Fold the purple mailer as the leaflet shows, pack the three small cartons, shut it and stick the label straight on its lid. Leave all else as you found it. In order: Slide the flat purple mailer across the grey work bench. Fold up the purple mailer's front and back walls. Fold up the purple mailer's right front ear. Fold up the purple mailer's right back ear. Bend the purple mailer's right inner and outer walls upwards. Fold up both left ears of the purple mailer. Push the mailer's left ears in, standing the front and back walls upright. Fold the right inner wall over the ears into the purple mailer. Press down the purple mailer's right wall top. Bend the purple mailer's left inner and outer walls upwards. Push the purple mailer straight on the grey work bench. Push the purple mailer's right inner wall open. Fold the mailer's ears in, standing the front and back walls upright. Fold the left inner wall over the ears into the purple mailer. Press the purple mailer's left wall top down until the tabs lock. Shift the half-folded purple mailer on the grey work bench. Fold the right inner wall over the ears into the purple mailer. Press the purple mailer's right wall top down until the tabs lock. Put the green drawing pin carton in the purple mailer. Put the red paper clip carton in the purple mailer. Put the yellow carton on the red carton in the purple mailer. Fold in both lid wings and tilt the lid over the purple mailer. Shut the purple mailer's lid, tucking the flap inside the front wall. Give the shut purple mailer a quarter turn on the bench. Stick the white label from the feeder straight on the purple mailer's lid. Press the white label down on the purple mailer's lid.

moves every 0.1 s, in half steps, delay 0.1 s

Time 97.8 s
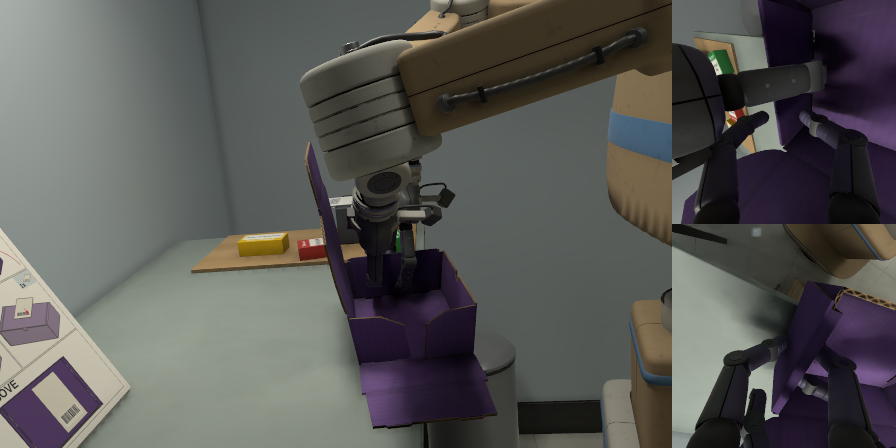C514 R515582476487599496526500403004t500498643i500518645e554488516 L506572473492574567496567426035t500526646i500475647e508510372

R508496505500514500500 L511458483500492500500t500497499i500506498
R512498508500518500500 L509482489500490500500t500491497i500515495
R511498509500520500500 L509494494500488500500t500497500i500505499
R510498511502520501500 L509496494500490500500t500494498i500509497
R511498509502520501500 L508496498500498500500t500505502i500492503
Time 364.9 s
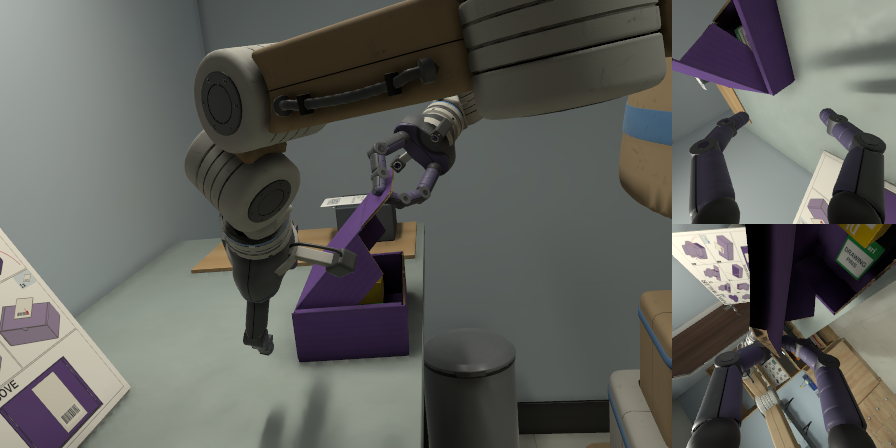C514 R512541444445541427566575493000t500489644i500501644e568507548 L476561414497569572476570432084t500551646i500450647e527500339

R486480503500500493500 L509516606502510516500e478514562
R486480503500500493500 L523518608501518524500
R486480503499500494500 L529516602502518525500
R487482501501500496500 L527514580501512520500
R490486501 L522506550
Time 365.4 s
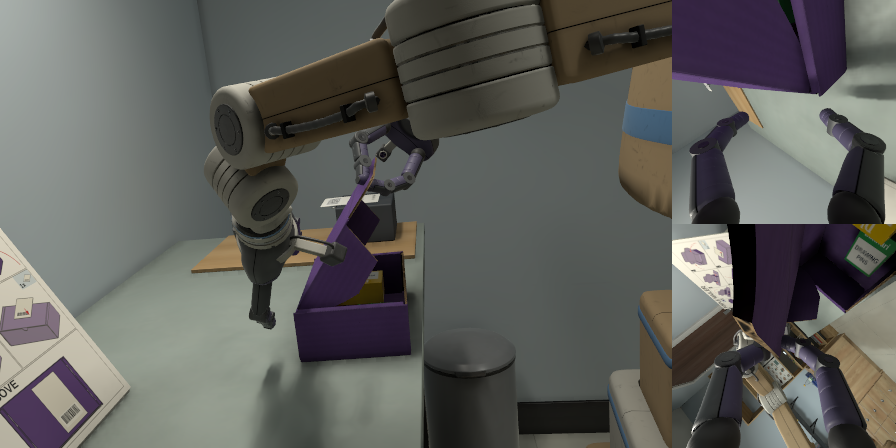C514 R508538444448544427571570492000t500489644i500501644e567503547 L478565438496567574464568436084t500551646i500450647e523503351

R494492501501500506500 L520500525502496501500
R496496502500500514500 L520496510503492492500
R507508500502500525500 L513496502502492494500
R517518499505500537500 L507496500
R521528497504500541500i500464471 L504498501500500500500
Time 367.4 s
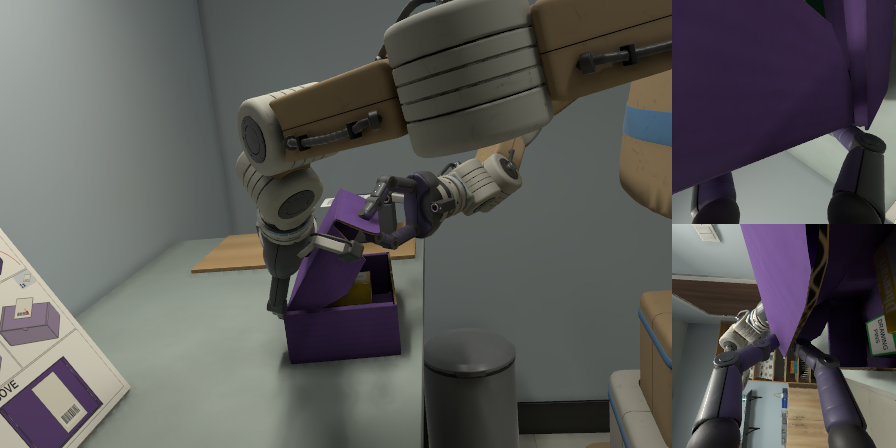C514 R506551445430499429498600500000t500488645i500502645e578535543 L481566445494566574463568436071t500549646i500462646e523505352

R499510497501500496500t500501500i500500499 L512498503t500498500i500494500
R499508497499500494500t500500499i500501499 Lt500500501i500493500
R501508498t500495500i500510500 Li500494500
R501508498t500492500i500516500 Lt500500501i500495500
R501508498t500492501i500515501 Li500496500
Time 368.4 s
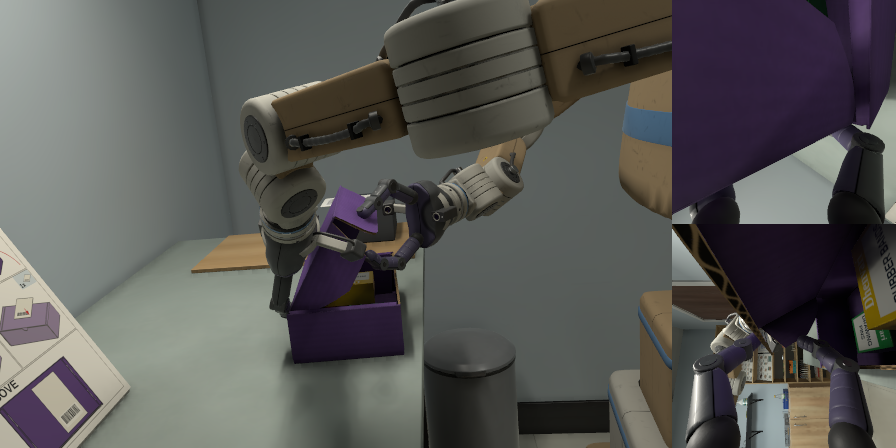C514 R507556444429504429507600499046t500462646i500525646e579537542 L482566445494567574463568436080t500549646i500453646e523505352

R516512494499510461500t500496499i500504500 L510500499499504504500t500501500
R519514493499510461500t500502500e482480498 L510502499498506506500
R520516491499512461500t500507501 L510502499497510508500
R521518490502512461500t500509501 L513504499498512511500
R521522490505514463500t500511501 L514504497498512513500
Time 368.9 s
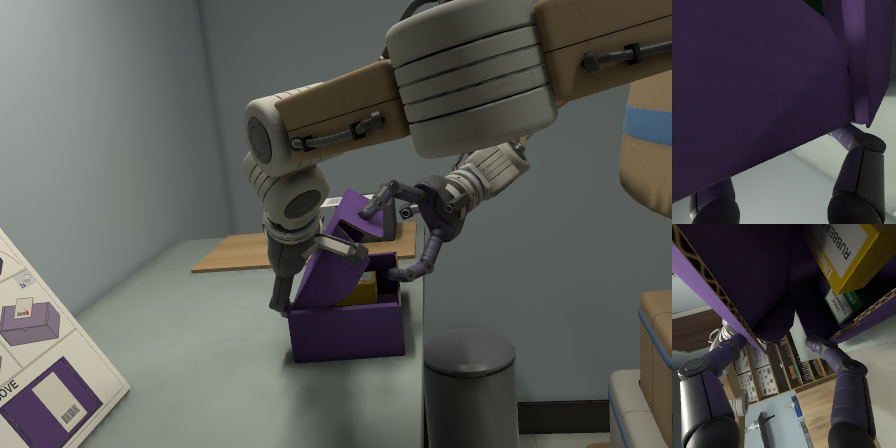C514 R511560443428526436537593495068t500449645i500534647e577534543 L483566445494566575457566438081t500550646i500453646e524505351

R520534491506514473500t500512501 L515506495498516518500
R517546492508512484500t500513501 L516506494499520521500
R514550493507510493500t500511501 L518508495497522522500i500499500
R513544494506506499500t500507500 L519508493496524524500
R514538497 L520510491497526527500t500493500i500507500
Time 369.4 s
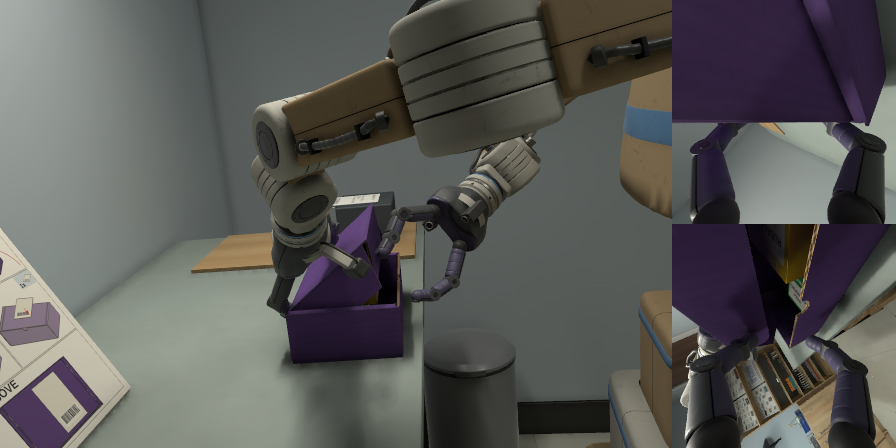C514 R516569441427541445553585494053t500464646i500534647e575536538 L485567444494566575439557445082t500550646i500452646e524505350

R517528499501502498500t500499500 L518510490499524528500
R521508504498502492500t500496501 L515510491497520522500
R526490508497500486500t500494501 L513510492496516517500
R528478511498500482500t500492501 L512508493496514514500e499492502
R528476511499500480500t500492501 L512510493497514515500
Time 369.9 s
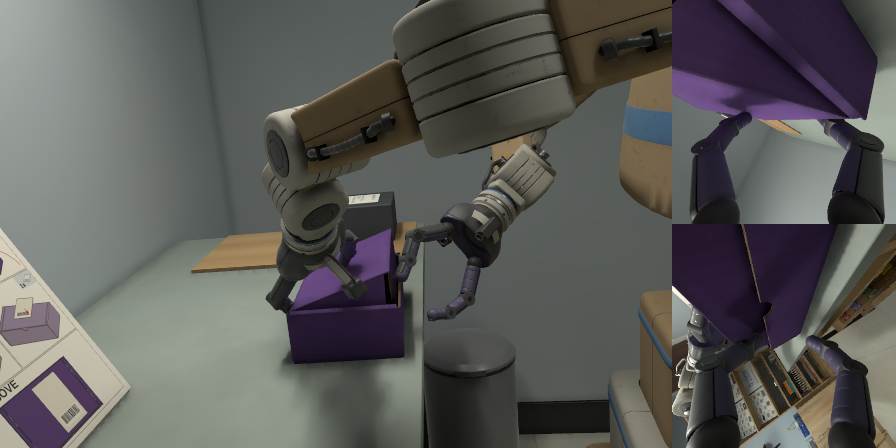C514 R521574441429545446556582494050t500468646i500534647e578539538 L487569443494566575420542457076t500546646i500454646e525505347

R527476510497500479500t500495500 L510510492497516519500
R522478510499502480500t500501500 L511512490497520522500
R516480508500502481500t500505500 L509510489496520521500t500506500i500496500
R512484508501500484500t500505500 L508510491497516519500t500502500i500502500
R510488507500500488500 L507508493497512515500t500505500i500496500
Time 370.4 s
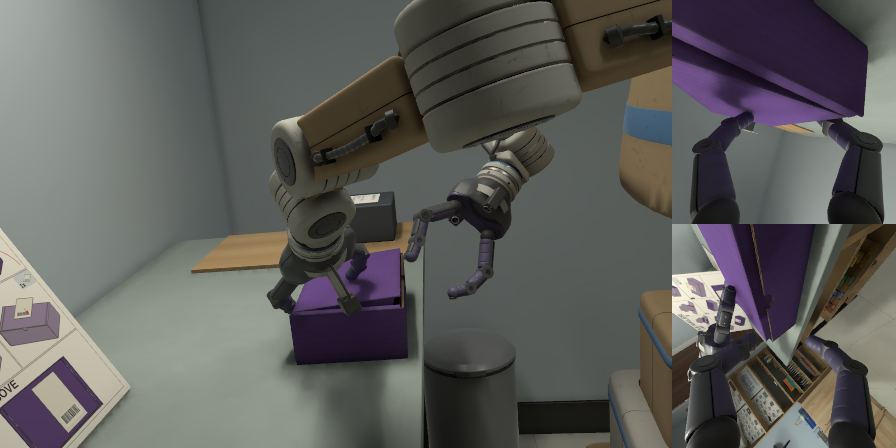C514 R527569444436555446569572492055t500462646i500534647e574531541 L489571441494566575409527469073t500545646i500456646e525503346

R508492505501500491500 L506508494498510511500t500503500i500495500
R505494503 L505504496
R502496501 Lt500502500i500495500
hold
L503496499500500500500i500497500
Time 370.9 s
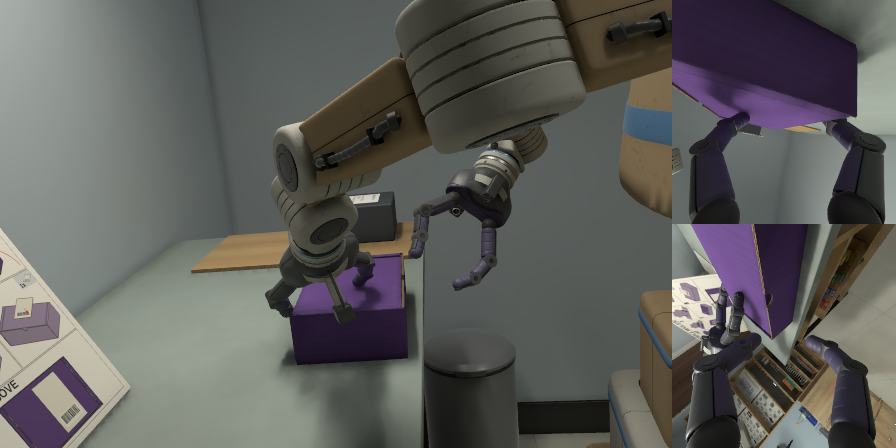C514 R528567445440559446574567492052t500465646i500534647e571527541 L489572440494566575406521474083t500550646i500451646e525504345

L502496501
hold
Li500501500
Li500502500
hold
R503496502 L506500499499500502500
R505494503 L506502499499502502500
R505494503 L506502499499502502500
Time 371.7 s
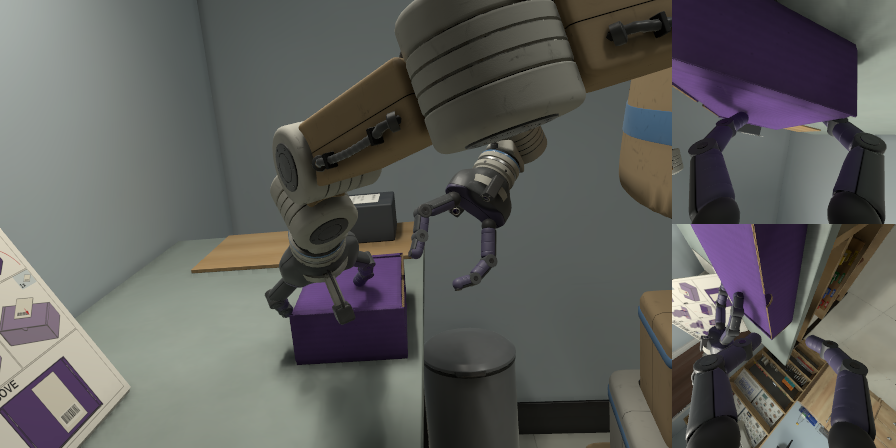C514 R528567445440559446574567492052t500465646i500534647e571527541 L489572440494566575406521474084t500550646i500450646e525504345

hold
hold
R494492506497500493500t500501500i500499500 L497502498498486484500t500498500i500503500
R487486513497500486500 L487500498496474466500t500489500i500513500
R481484518499500483500t500501500 L478496500496468459500
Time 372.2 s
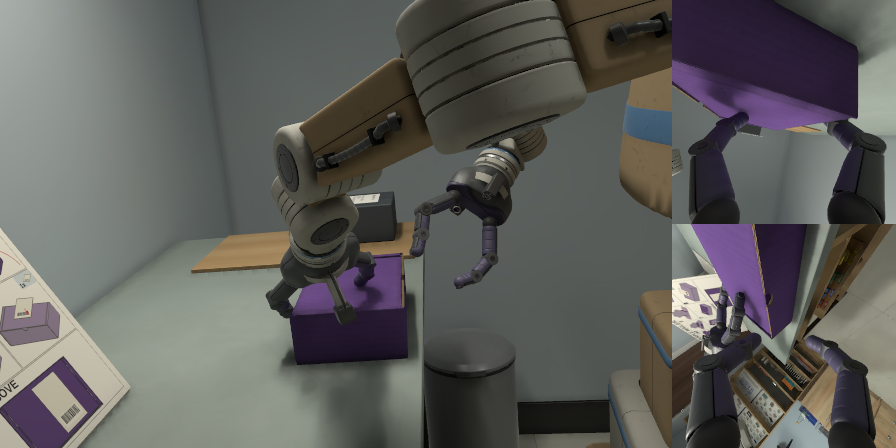C514 R528567446441560446575566492052t500465646i500534647e571526542 L489572440495566575407524472084t500550646i500450646e525504345

R481486518500500481500 L478496500496468459500t500491500i500513500
R482484517500500481500 L481496500497466457500t500495500i500512500
R484484518500500481500 L481494500497466457500t500489500i500510500
R482484517499500483500 L481494500497466457500i500505500
R481484518499500483500 L478496500497466457500t500495500i500504500
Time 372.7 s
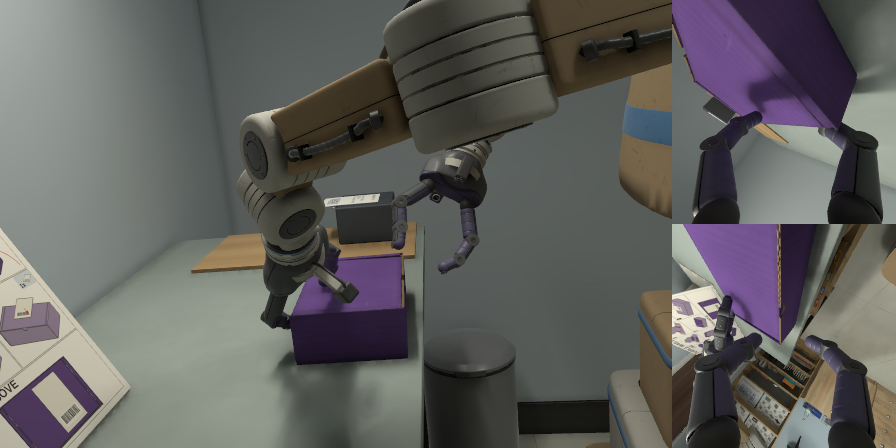C514 R523563450451568445584553491050t500466646i500533647e567516543 L484572440499570572435554447052t500537646i500468646e523504352

R482486520500500486500 L481498500496466459500i500501500
R485488523502500487500 L481496500496466459500t500494499i500510498
R488494530502500494500 L481496500496466459500t500499500i500501500
R492500538501500506500 L481494500497470460500t500491498i500512497
R502516549502500525500 L490496501498480475500t500501500i500497501
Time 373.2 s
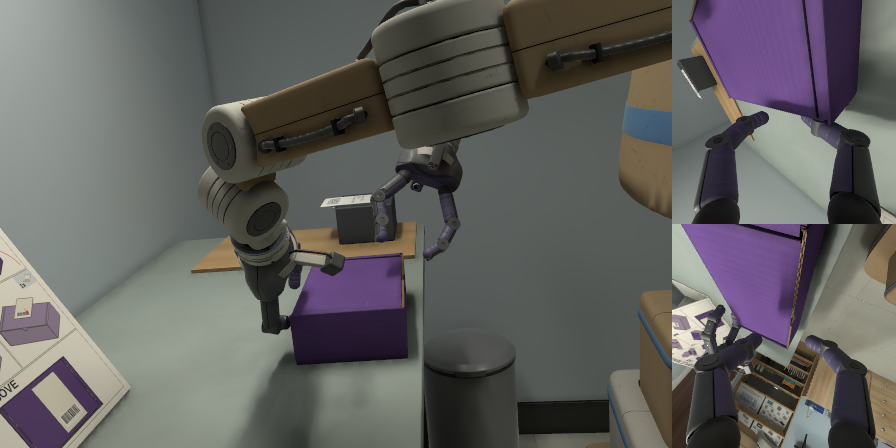C514 R518561456459574446590543491050t500466646i500533647e566510544 L478572439505571570478569431036t500528645i500475645e522505362

R510530554504500541500 L500496500499490490500t500501501
R498542554504500538500 L513498492
R476544549503502528500 L520496484
R455530547502502516500 L525496480
R447512549 L528498480
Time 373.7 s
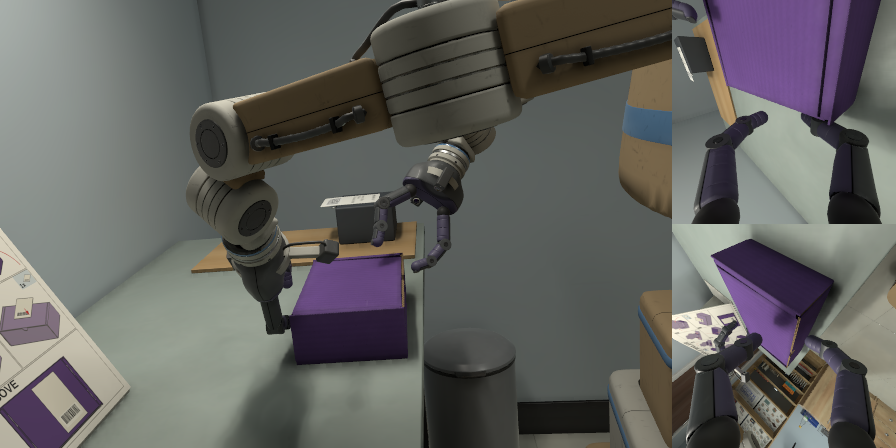C514 R516569469442562447576564493050t500466646i500533647e581521556 L478571438506571570493570429039t500528646i500473646e522505362

R442500548 L531498482
R441498547499500502500 L535498487
R438498543 L539498492
R437496538 L540498497
R433496533 L541496503t500500499e504502479
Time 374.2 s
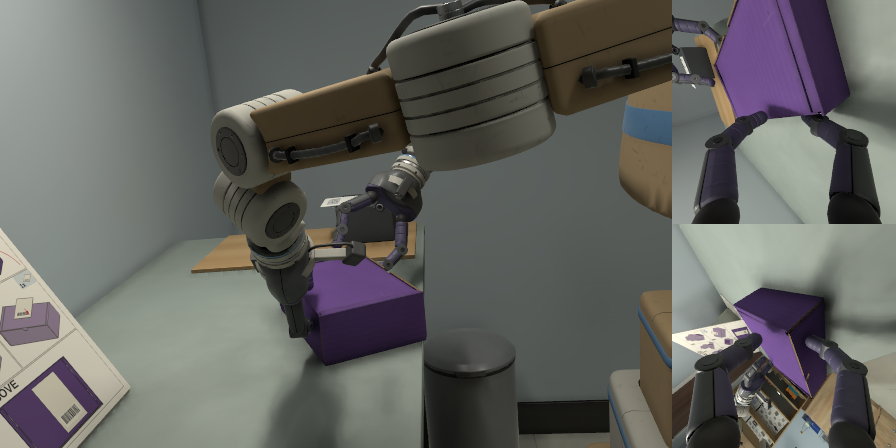C514 R500571481440561447574566493051t500466646i500534647e581520557 L485572434506571570493570429039t500528646i500473646e524507351

R430496526 L542498508
R429496521 L544498517
R428496515i500498500 L544496524
R427496510 L544496531
R430498502 L541498536t500499500
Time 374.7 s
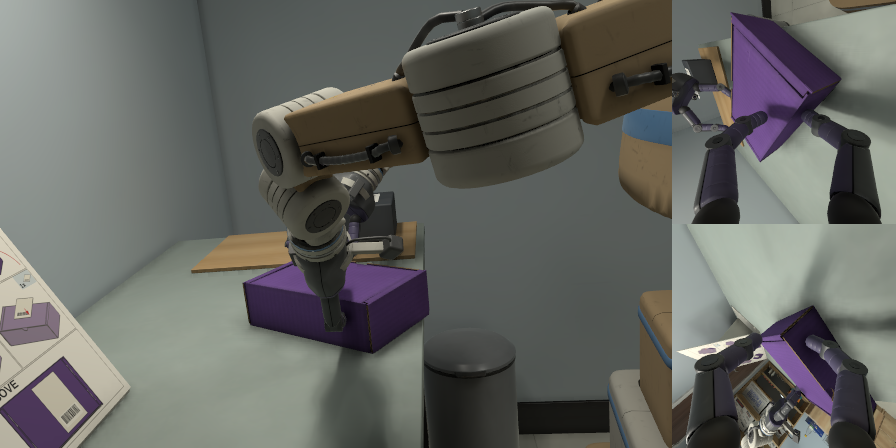C514 R481571488441561447574566493051t500466646i500534647e572517549 L495572438506571570493570429040t500529646i500473646e526509346

R438498496 L536498540
R449498493 L530496539
R466496494 L522496529
R477496495 L516498520
R488496497 L511498512t500499501
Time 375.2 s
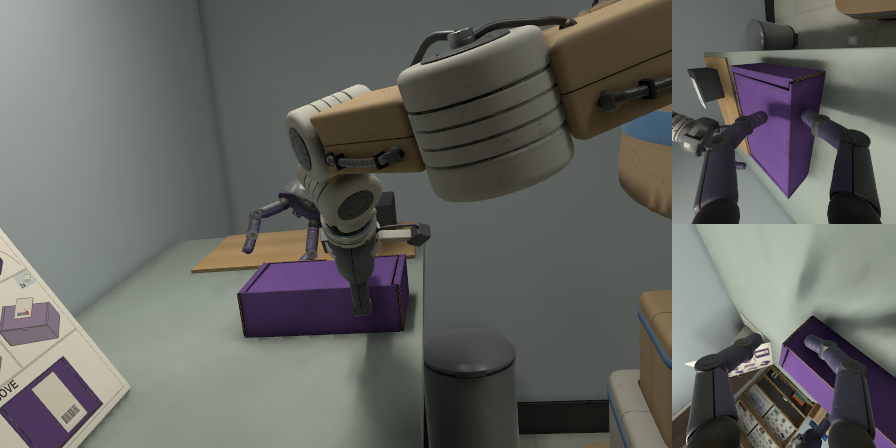C514 R466571487441561447574566493050t500466646i500532647e562514535 L503572447506571570493571429040t500529646i500473646e525511350

R497498498i500501500 L507498507
R500498500
hold
hold
R506496499
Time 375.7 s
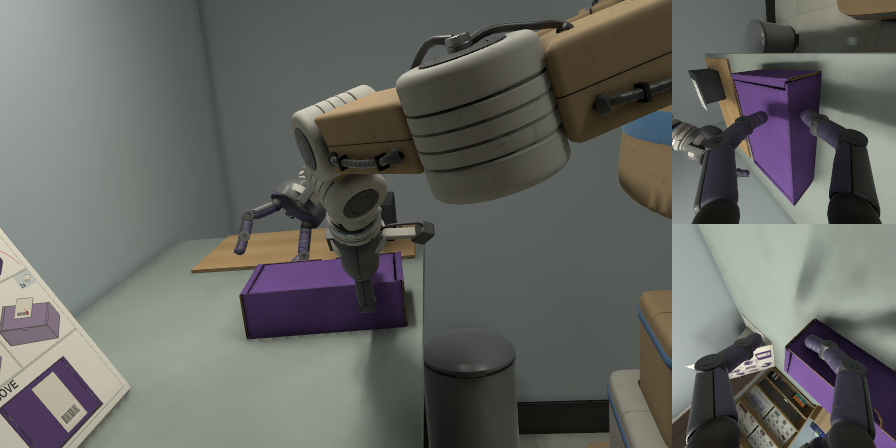C514 R464571487440561448574567492050t500466646i500533647e560513531 L504572448506571570493571430039t500528647i500473646e525512351

Lt500500499
hold
Lt500501499
hold
R506496499
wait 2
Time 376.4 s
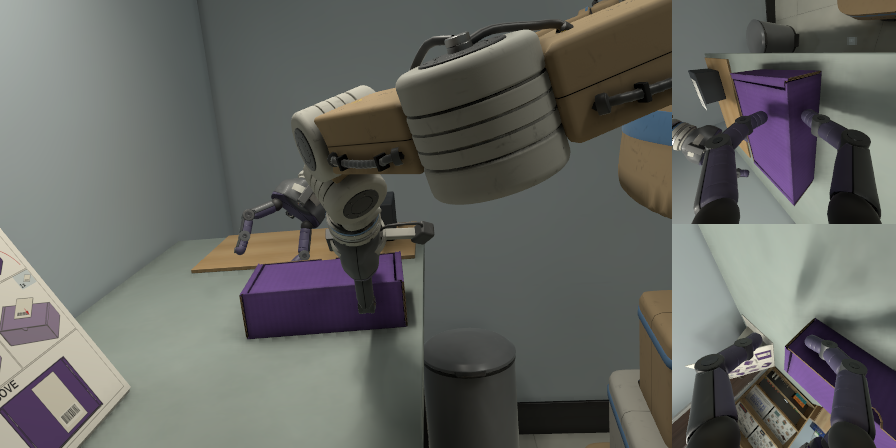C514 R464571487440561448574567492050t500466646i500533647e560513532 L504572448506571570493571430040t500529645i500473646e525512351

hold
R523478527493504493500 L494472480490502505500t500489500i500511500
R542462553484510485500t500506500i500494500 L485448464478506512500
R562456574473514475500t500504499i500495499 L479438467467510517500t500489500i500512500
R573464574466516468500t500515496i500479494 L475450479460512521500t500489500i500511500
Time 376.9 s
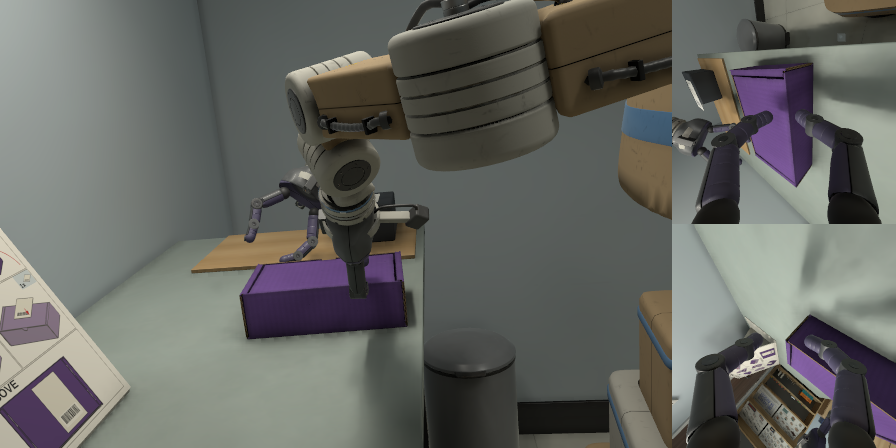C514 R469567493442561446578561484046t500469646i500531647e563512539 L502566444504577563487563424023t500520646i500481646e524507350

R581468577462518463500t500505500i500495500 L470454483454512523500t500493498i500511496
R584470576460518462500t500503501i500497501 L470456483454512523500t500498500i500504500e490412584
R586470577460518462500t500501502i500502503 L473454483454512523500t500496498i500508497e503404588
R587470576459518461500t500510497i500485496 L473456483455512525500t500485493i500522489e515400591
R587470576459518461500t500503500i500498500 L472454481455512525500t500499500i500503499e527404598
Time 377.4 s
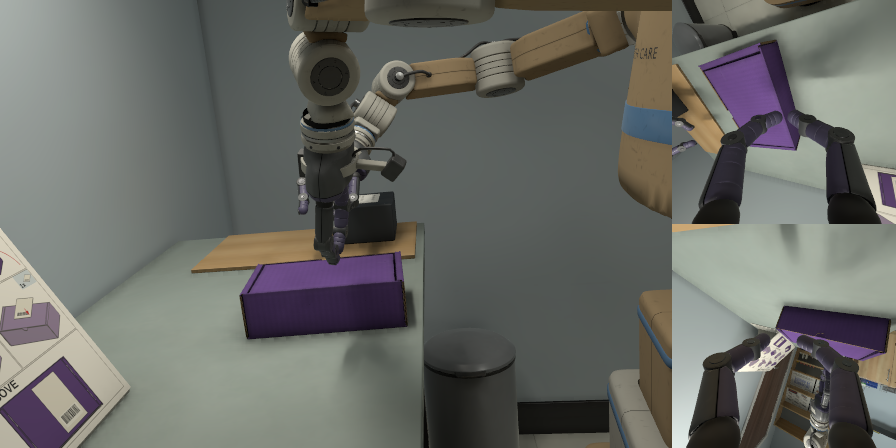C514 R489559513450558436586524456029t500477646i500522646e578511558 L494555438493595530469527409003t500511644i500492645e521485366

R586470573459518461500t500511497i500485495 L472458481459512523500t500490496i500515493e533422596
R586470573459518461500t500496502i500507502 L481470485471506515500t500502503i500494504
R586470573460518462500i500506502 L494486491487502508500t500502502i500498502
R586470570460518462500 Li500493503
R586470570459518461500 Li500496501
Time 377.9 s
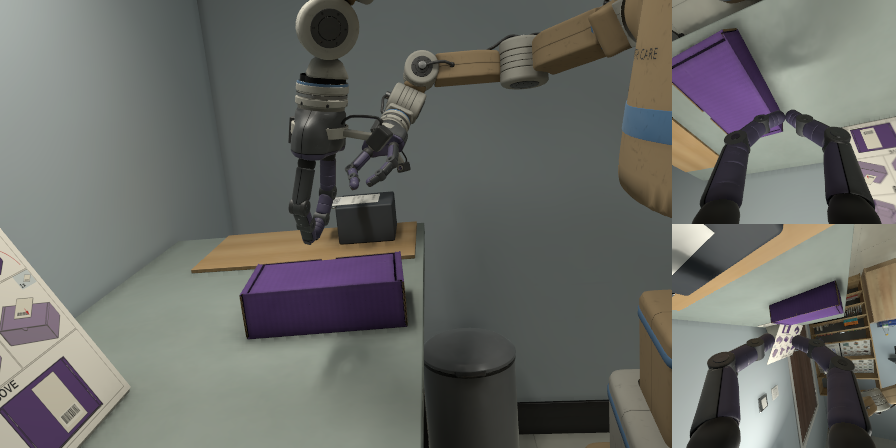C514 R510552533456549425577478441022t500480646i500519646e593510568 L489549435481598508461500408000t500510646i500494645e527469383

R587472571459518461500e533468519
R587472571459518461500e531458518
R586472570460518462500e526456515 L504498498
R586470570460520462500e523458513
R587470568460520462500e518462509
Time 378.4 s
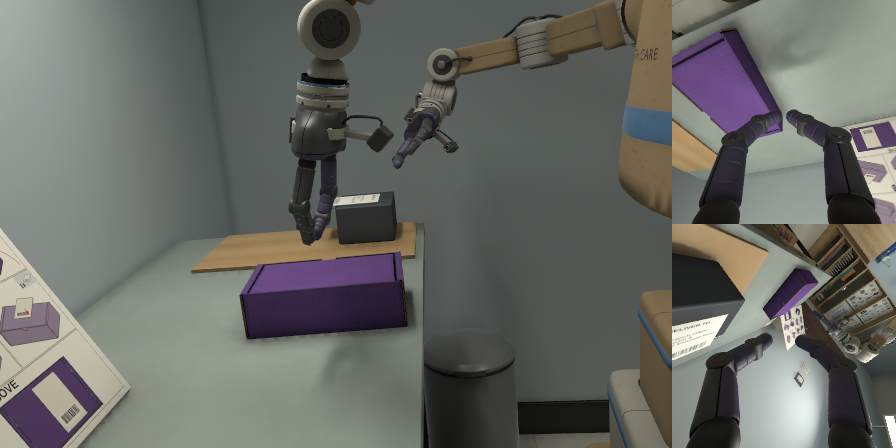C514 R534545554456534417548431446026t500478646i500521647e606500575 L489549435481598508461500408005t500511646i500490646e527469383

R583472566461518465500
R573474560466516468500
R563478550471514474500
R545482534479510481500e518498502
R534486522485506486500e516500501
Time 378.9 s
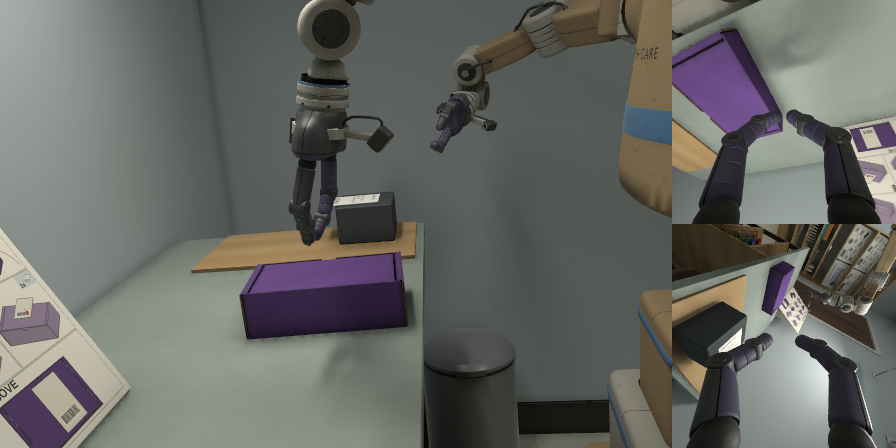C514 R549540569452523416523410462026t500478646i500521647e610495576 L489549435481598508461500408005t500511646i500490646e527469383

R521490511491502492500e509502501
R511494505495502497500e504506498
hold
hold
hold
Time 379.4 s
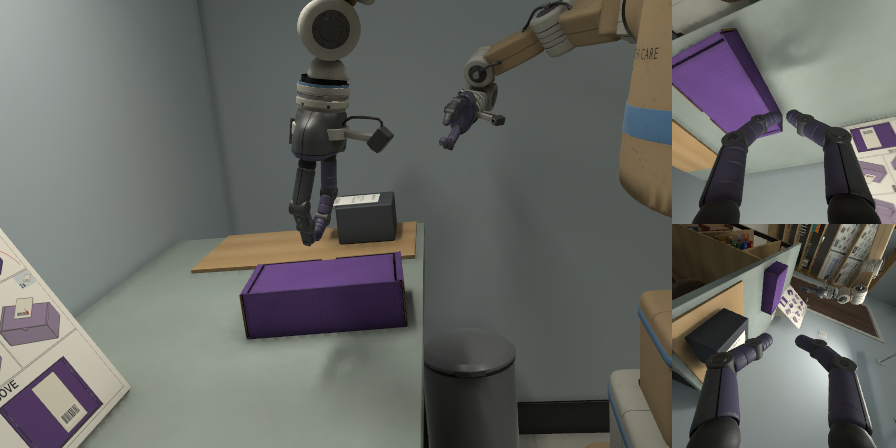C514 R553539571451521415517407468026t500478646i500521647e614495577 L489549435481598508461500408005t500511646i500490646e527469383

hold
hold
L502498497
R500494493 L503498495
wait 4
B499497504
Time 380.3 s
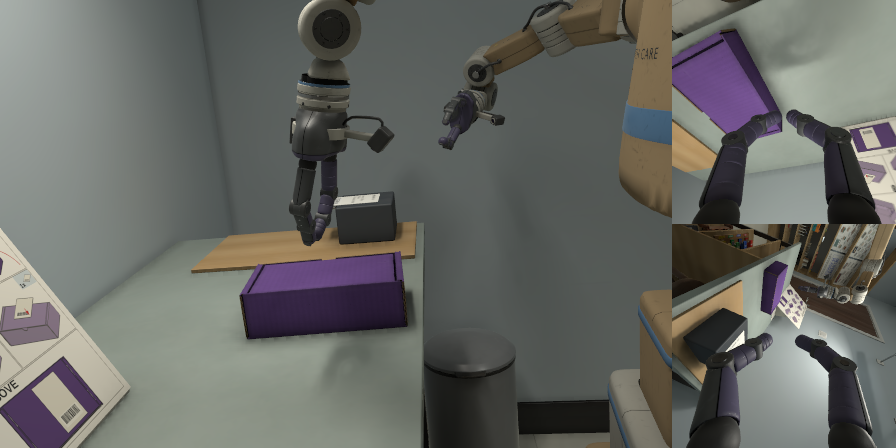C514 R552539571451521415517407467026t500478646i500521647e615495577 L489549435481598508461500408005t500511646i500490646e527469382

B497491512
B494484521
B491478530
B489471539
L502498497 B488466546
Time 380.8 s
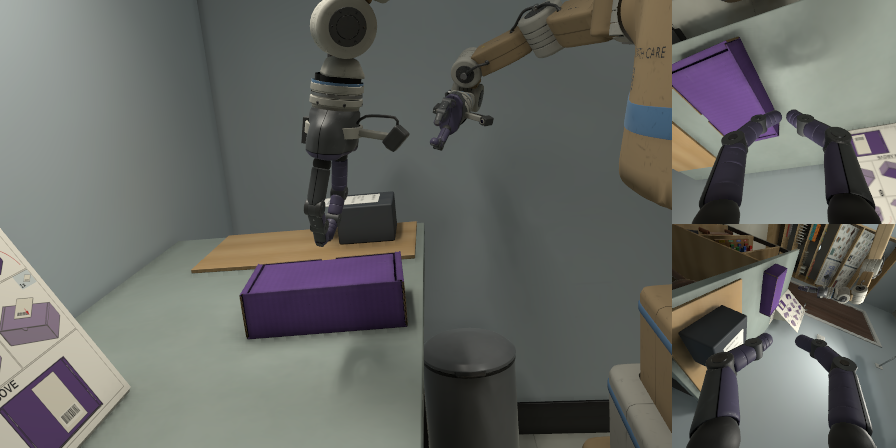C514 R548539573457521412519407469026t500478646i500521647e610495582 L494549433480598506468500405005t500511646i500490646e533469383

B486460554
B485455561
B484451565
B482446572
B482443575
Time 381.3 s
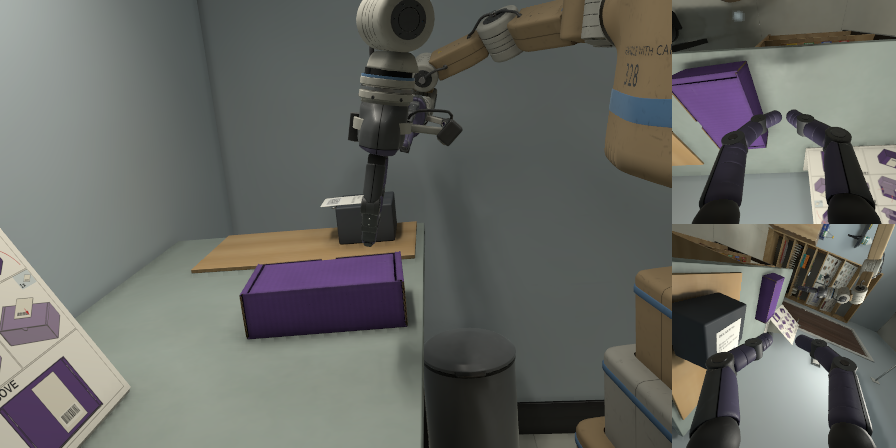C514 R531539576476521405525407473026t500478646i500521647e592495597 L508549428479598502488500401005t500511646i500490646e556469387

B481441578
B481440580
B481441579
B481442577
B481442576
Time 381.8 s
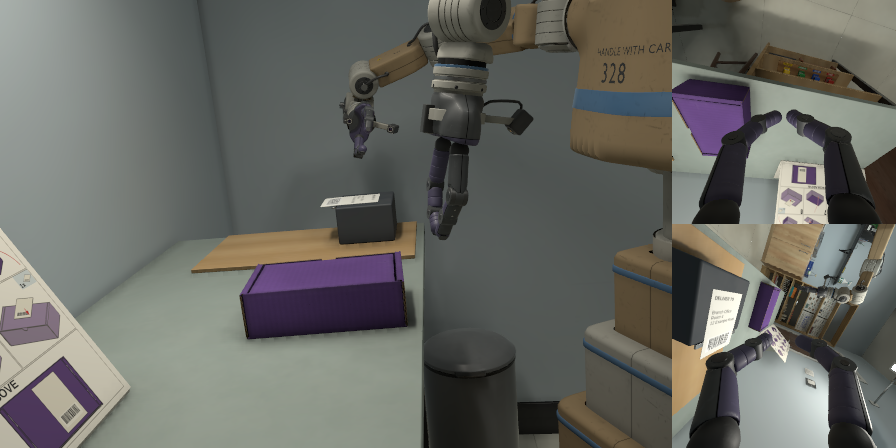C514 R510539576503520402532407482026t500478646i500521647e562495612 L528549427479598496516500401005t500511646i500490646e586469400

B482443575
B483447571
B484451566
B485456559
B486459554
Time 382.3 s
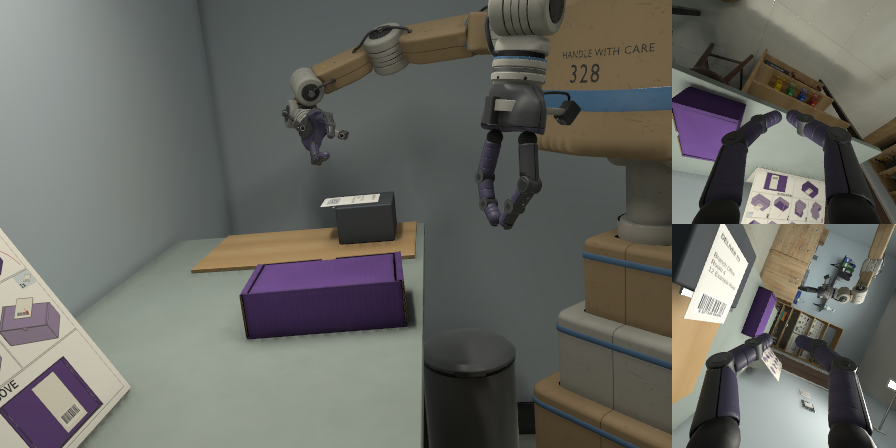C514 R491539570528521406535407490026t500478646i500521647e532495618 L546549430481598491540500409005t500511646i500490646e609469419

B488465546
B490473537
B492479530
B494485521
B497491511
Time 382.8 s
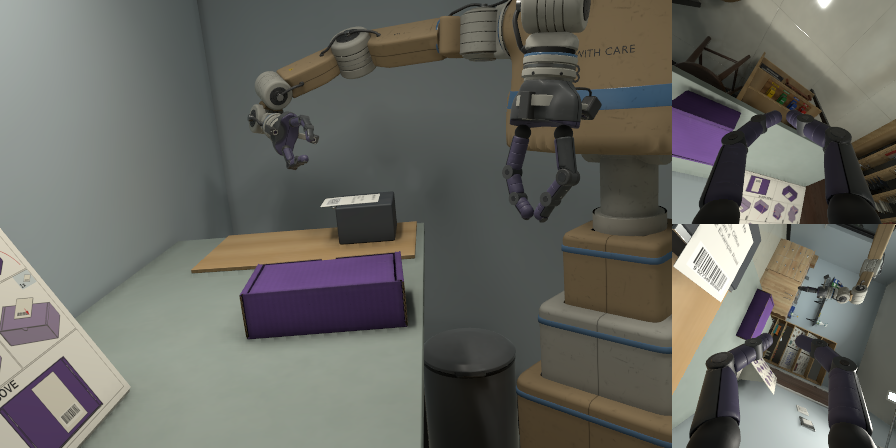C514 R481539564541521411537407495026t500478646i500521647e513495618 L556549434482598489553500415005t500511646i500490646e621469433

hold
hold
hold
hold
hold
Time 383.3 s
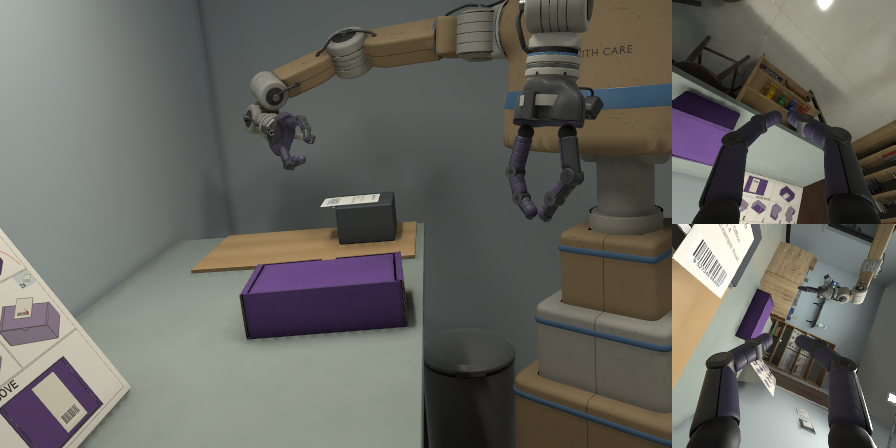C514 R481539564542521412537407496026t500478646i500521647e511495618 L557549434483598489554500416005t500511646i500490646e622469436

hold
hold
hold
R501532503e494528484
R496566507e489554466
R493578510502498501500e487564458
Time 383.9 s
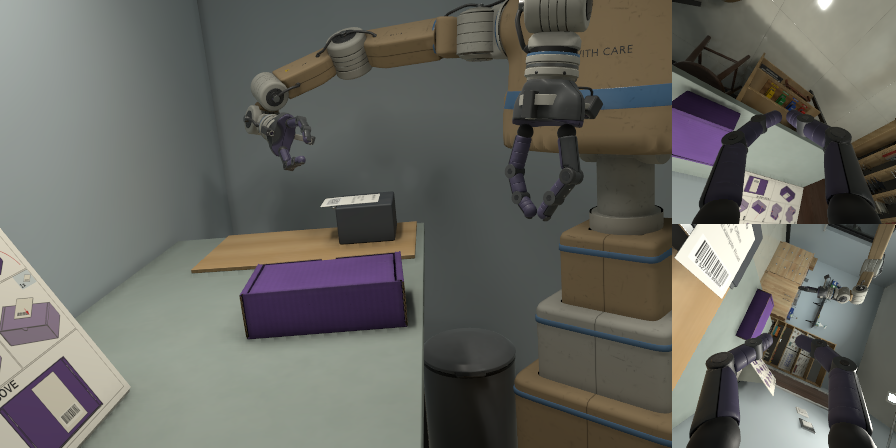C514 R480541564542521412537407496026t500478646i500521647e511496618 L557549434483598488554500416005t500511646i500490646e621469436

R496564507e494560465
R499544504
R502530504
R502516501
R503506499e502514494
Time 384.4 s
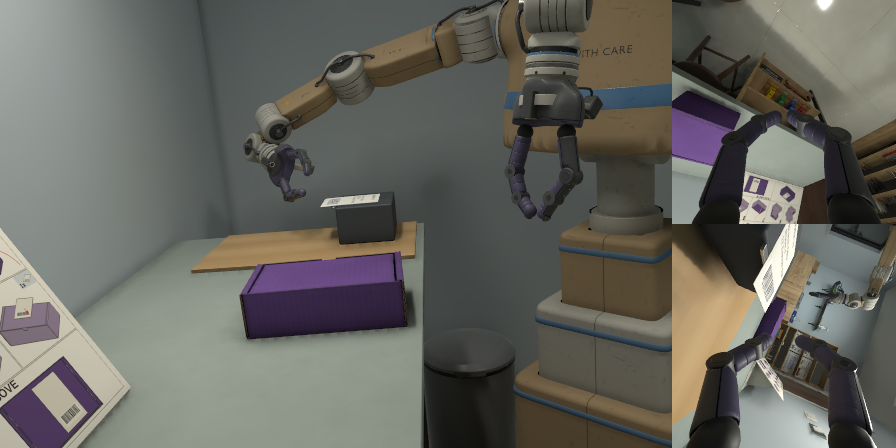C514 R478556566543521412537407496026t500478646i500521647e509509610 L557549434483598488554500416005t500511646i500490646e622469436

hold
hold
R504496501
hold
R506496499
hold
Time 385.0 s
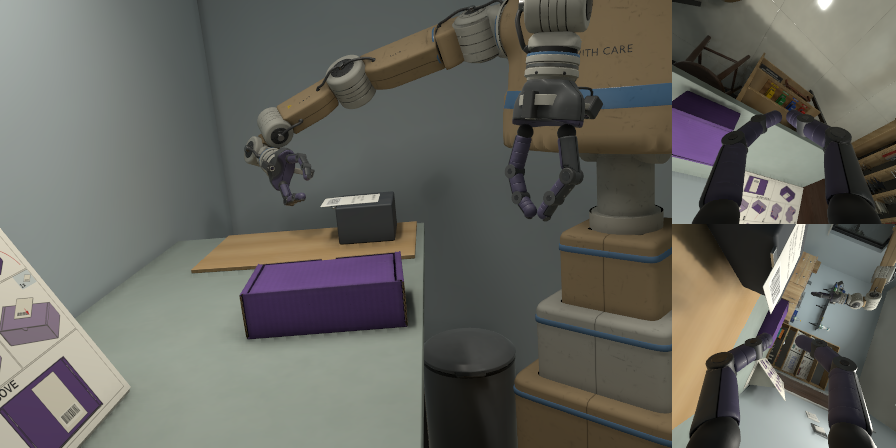C514 R478558566543521412537407496026t500478646i500521647e510510610 L557549434483598488554500416005t500511646i500490646e621469436

R507500500
R516524498
R525548498e508536495
R534542496e510520514
R538520496
R541502496
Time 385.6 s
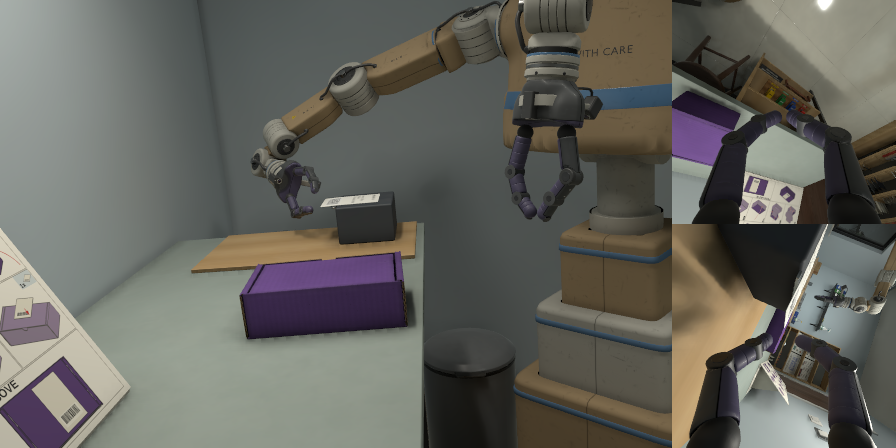C514 R482566565543521412537407496026t500478646i500521647e511514611 L557549434483598488554500416005t500511646i500490646e621469436

R541500496
R528498497
hold
R504496501
Rt500505500i500495500
